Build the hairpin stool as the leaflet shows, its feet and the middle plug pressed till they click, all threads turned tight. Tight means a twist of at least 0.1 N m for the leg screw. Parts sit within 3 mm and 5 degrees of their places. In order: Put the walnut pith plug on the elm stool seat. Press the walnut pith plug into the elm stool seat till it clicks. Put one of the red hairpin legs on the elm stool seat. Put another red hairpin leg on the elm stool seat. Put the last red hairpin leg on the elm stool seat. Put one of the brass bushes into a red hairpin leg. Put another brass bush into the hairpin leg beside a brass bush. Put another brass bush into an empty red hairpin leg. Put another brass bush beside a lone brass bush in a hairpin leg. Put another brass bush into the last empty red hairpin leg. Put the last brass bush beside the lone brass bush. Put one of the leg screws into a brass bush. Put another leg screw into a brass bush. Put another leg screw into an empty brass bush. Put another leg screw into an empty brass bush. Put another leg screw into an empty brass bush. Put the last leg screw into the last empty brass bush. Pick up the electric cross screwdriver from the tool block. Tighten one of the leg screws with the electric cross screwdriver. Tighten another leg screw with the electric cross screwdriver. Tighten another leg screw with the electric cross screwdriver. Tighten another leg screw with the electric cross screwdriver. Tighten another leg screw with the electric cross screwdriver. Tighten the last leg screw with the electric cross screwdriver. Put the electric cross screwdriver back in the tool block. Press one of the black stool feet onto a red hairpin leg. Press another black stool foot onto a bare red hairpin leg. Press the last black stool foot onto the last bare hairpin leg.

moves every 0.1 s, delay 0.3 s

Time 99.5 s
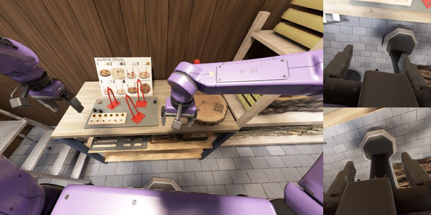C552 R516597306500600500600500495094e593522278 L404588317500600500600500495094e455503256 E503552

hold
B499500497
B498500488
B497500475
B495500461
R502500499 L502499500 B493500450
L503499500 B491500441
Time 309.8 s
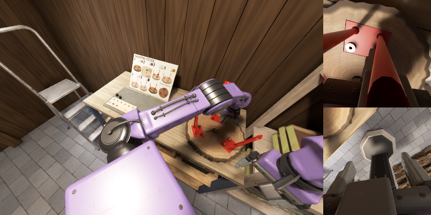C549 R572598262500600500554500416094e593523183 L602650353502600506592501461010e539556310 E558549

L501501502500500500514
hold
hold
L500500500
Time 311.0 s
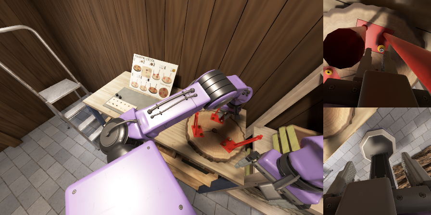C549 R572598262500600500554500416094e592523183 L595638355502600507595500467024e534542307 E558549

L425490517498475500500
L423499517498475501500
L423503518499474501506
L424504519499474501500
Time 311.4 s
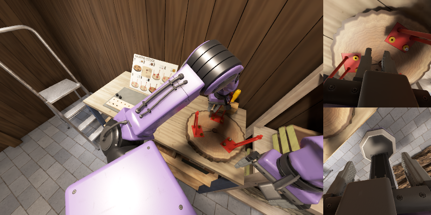C549 R572598262500600500554500416094e593524183 L575629359502600506600498490024e528529305 E558549

L425505522499474501500
L426505525499474501500
L427506528499474501500
L428506530499474501500
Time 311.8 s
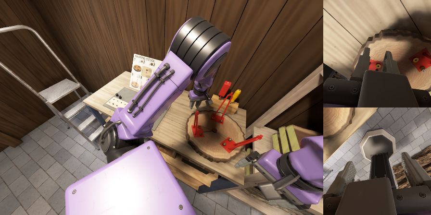C549 R572598262500600500554500416094e593524183 L545629366500600504597499525030e517519307 E558549

L428507530499475501500
L428507529500476501500
L427507527500476501500e482504526
L426506523500477501500
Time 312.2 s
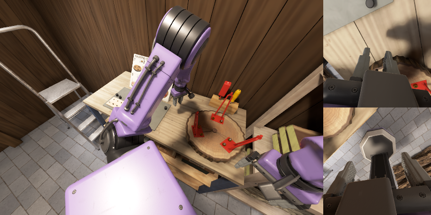C549 R572598262500600500554500416094e593524183 L520632376499600503584500554030e509518315 E558549

L425506520500477501500
L424506515500477501500
L423507511500477502500
L422507506501477502500
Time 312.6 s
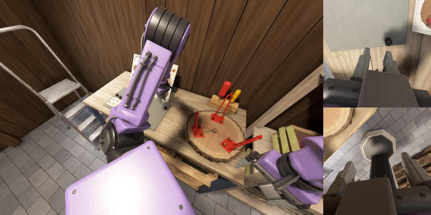C549 R572598262500600500554500416094e593524183 L494634384498600502565500576030e501519325 E558549

L422506503501476502500
L423506501501475502500
L423506500500475502500
L423507502500475502500
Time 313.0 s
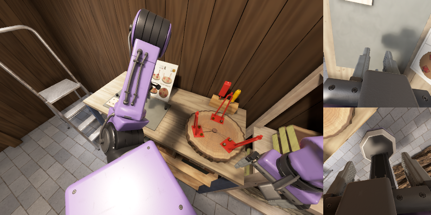C549 R572598262500600500554500416094e593524183 L470636387496600501545501589030e494521331 E558549

L423508506501475502500
L424510509501475502500
L427512512501476502500
L436514512501479501500
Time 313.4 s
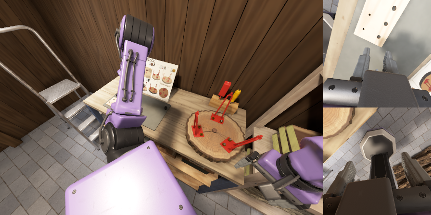C549 R572598262500600500554500416094e593524183 L443639387495600499515501599030e482524338 E558549

L448516511501483501500
L466520508501489501500
L482522505501494501500
L494516502
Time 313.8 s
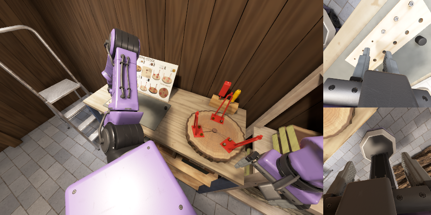C549 R572598262500600500554500416094e593524183 L416644391494600498485501599030e467536347 E558549

hold
hold
hold
hold
